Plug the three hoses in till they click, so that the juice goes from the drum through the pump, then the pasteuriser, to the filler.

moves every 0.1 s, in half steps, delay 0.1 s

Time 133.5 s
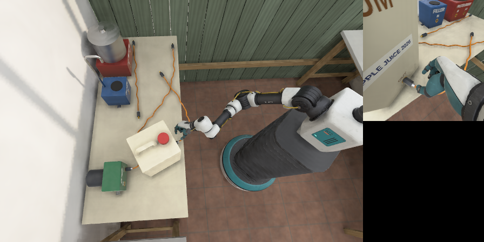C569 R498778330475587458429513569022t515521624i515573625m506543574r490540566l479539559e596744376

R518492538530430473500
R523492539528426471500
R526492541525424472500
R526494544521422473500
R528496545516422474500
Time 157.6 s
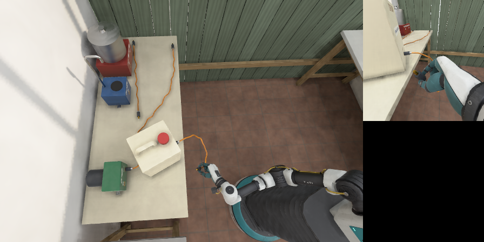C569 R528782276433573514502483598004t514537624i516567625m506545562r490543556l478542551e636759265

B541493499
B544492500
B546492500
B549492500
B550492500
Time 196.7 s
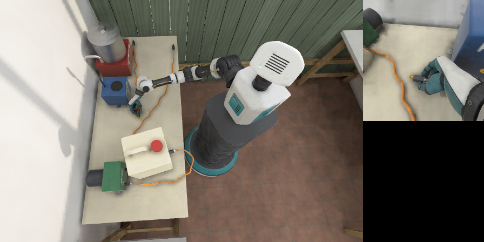C569 R424796375525575438403519485011t515530624i516569625m506543574r490540566l479539559e515747422

Rm500500497r500500497
Rt501513496i501488497m500500497r500500497l501501498
Rm500500497r500500497l501500498
Rm500500497r500500497l500500498
Rm500500497r500500497l500500498
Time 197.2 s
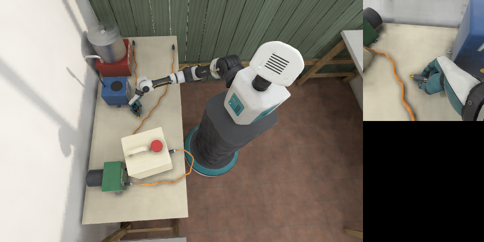C569 R424796375525575438403520485005t515534623i516564624m506543569r490540561l479540555e515747422

hold
R505496507501502498500m500500497r500501497l500501498
R506486525501504498500
R508478545501508498500
R508476557500516500500t501507498i501493498m500501498r499501499l500501499
R511484557500526500500t501503499i500496499
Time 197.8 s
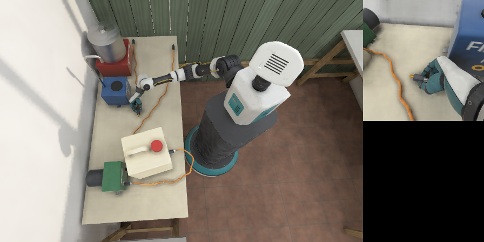C569 R425794380524575438403521488005t515534623i516565625m507543564r490541557l479541552e517745427

R513486544500534500500m500501500r499502500
R516488531500538500500i500496499
R516488525500540500500t501506499
R514488524500542500500t501507499i500494499
R512488523500542500500i500495499
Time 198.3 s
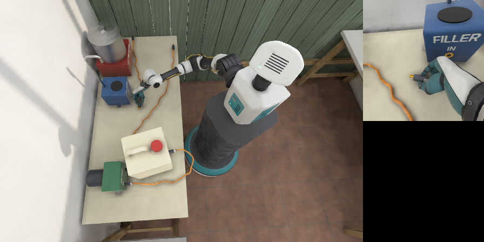C569 R427791392504575434404521518007t515533624i516565625m506545564r490543557l478541551e527740441

R514490521498540499500t502507498i501493498
R514490521498540499500t502509497i502491497m500500499r500500499
R514490524500542500500t502507498i501492498
R512490523500542500500t502509497i501492498
R511490522499542502500t502510497i501490498
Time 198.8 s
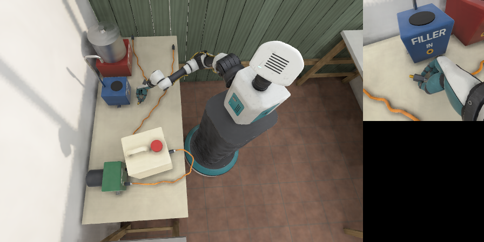C569 R429789399480575437417521552006t514534624i516565625m507545563r490543556l478541551e536740445

R508492519500542500500t502509498i501491498r500501499
R503494515500540500500t503510497i501490497
R496496512500538500500t503511496i501488496
R491498511500536500500t503510497i501490497
R491498511500538500500t503505499i500495499
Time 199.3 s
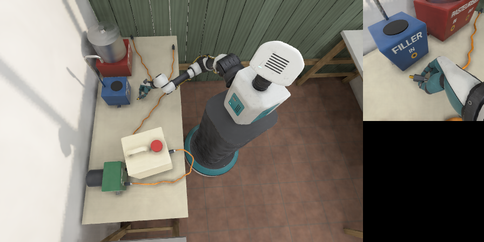C569 R430788404458575449442521579006t514534624i516564625m507545563r490543556l478541551e539745441

R491498511500538500500i500497499
R490498510500538500500i500496499m500500501r500500501
R490500510501538498500
R490500510501538498500i501494499
R491498508500534500500
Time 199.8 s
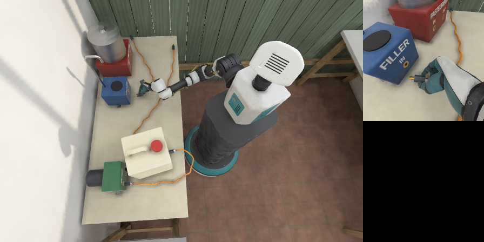C569 R427788409443575466472522594006t515534624i515565625m507545563r490543557l478541551e537753428

R492496507500530500500
R496496505500522500500t502507498i501493498
Rt502509498i501491498r500500499
Rt502510497i501490497m500500499
Rt503509498i501491498
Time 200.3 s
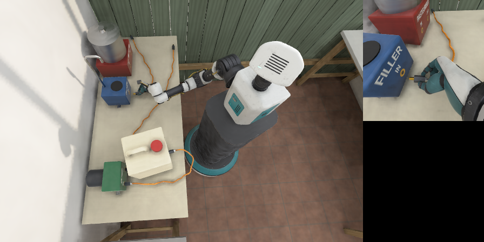C569 R424788411437575479494522597006t514534624i516565625m507545564r490543557l478541551e533756419

Rt503507498i501493498
Rt503505499i500495499
Rm500500501
Rr500500501
Rt503507498i501492498
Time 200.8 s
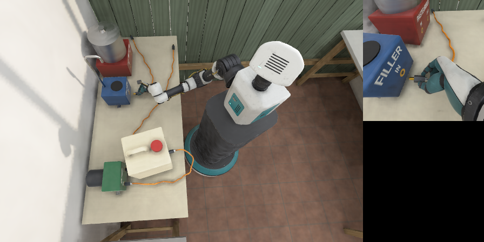C569 R425788411437575479494522597006t514534624i515565625m507545563r490543556l478541551e533756419

Rt502505498i501494498
Rl500500501
Rm500500501
hold
hold
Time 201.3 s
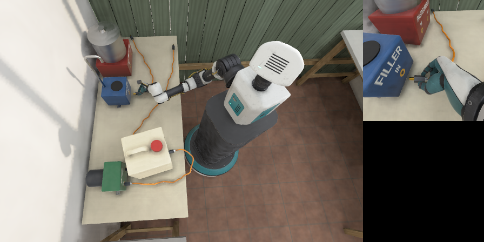C569 R425788411437575479494522597006t514533624i516565625m507545564r490543557l478541552e533756419

hold
hold
hold
hold
hold
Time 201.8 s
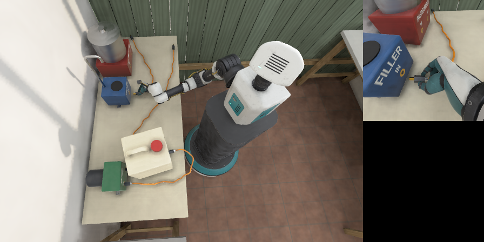C569 R425788411437575479494522597006t514533624i516565625m507545564r490543557l478541552e533756419

hold
hold
hold
hold
hold
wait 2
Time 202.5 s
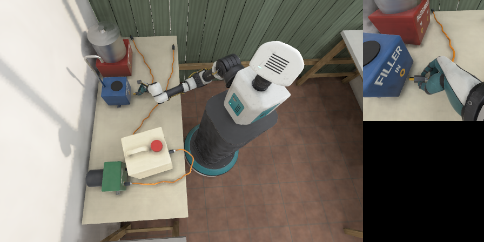C569 R425788411437575479494522597006t514533624i516565625m507545564r490543557l478541552e533756419

hold
hold
hold
hold
hold
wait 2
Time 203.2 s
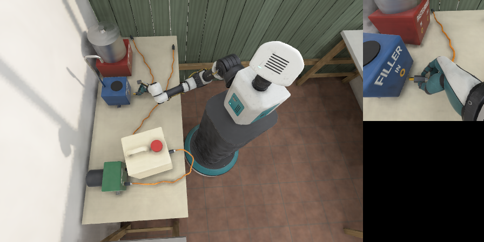C569 R425788411437575479494522597006t514533624i516565625m507545564r490543557l478541552e533756419

hold
hold
hold
hold
hold
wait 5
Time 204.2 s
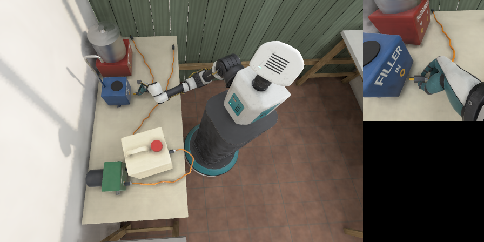C569 R425788411437575479494522597006t514533624i516565625m507545564r490543557l478541552e533756419

hold
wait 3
Rt503506499
hold
hold
hold
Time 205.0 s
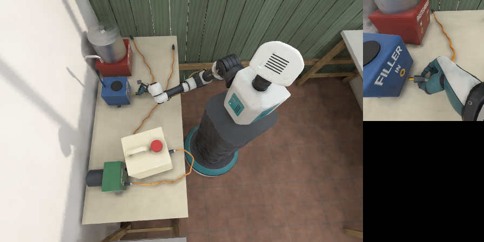C569 R425788411437575479494522597007t515533624i516565625m507545564r490543557l478541552e533756419

hold
hold
hold
hold
hold
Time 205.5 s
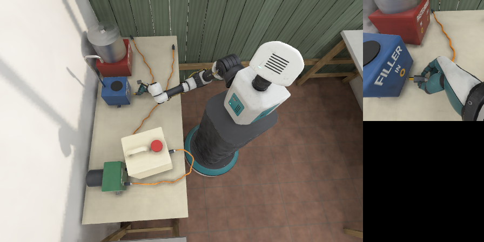C569 R425788411437575479494522597007t515533624i516565625m507545564r490543557l478541552e533756419

hold
Rt502507498
Rt502506499
Rt502507498
Rt501506499
hold
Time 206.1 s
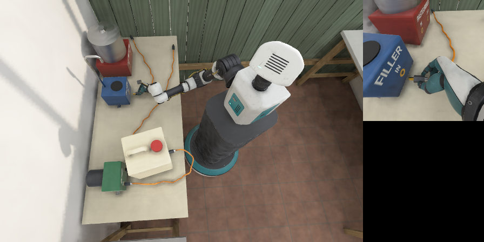C569 R425788411437575479494522597006t515534624i516565625m507545564r490543557l478541552e533756419

hold
Rt502506498
hold
hold
hold
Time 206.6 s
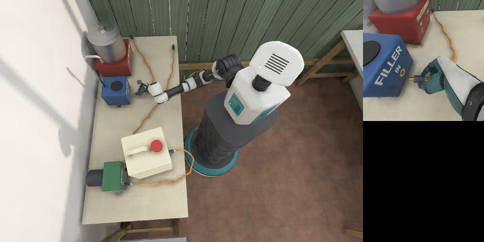C569 R425788411437575479494522597006t515533624i516565625m507545564r490543557l478541552e533756419

hold
hold
hold
hold
hold
hold
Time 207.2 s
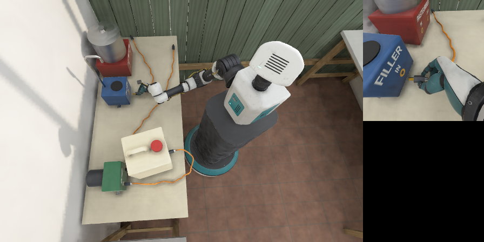C569 R425788411437575479494522597006t515533624i516565625m507545564r490543557l478541552e533756419

hold
R498496499501506498500
R493496499503512497500t503509498i501491498
R491494498503516497500t502512496i501488497m500500499r500500499l501500499
R493494497501516496500t503515495i502485496
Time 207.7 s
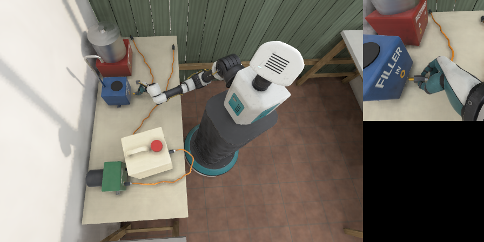C569 R423788411437576483500521598006t515534624i516565625m507545564r490543557l478541552e531757417

R493494497501514496500t503517494i502483494
R491494498501514496500t504519493i503480493
R493494499501514496500t504522492i503478492
R494494498501514496500t504524490i504476491m500500499
R491494498501514496500r500500499
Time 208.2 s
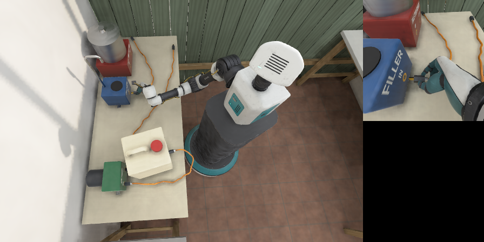C569 R421788411439579492513520597005t515535624i515565625m507545563r490543557l479541551e525757409

R487494497501512498500
R485494496501508498500
R485496496t504520492i503479492l500501500
R487494497t504522491i503477491
R490494500500500497500t503515495i501483495m500501500
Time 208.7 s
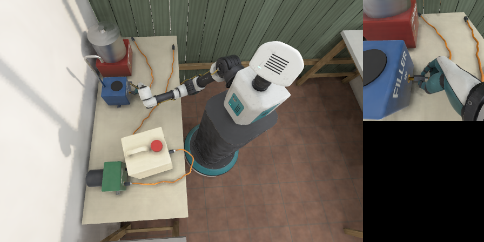C569 R417787411440580497521519596004t515535623i517565625m507545563r490543556l478542551e519755404

R491492498499500494500t504516494i501481493
R493492497499500494500t505519493i502479492
R494492495501500493500t506521492i503476491
R493492497501500493500t506523491i503475490
R491492495501500493500
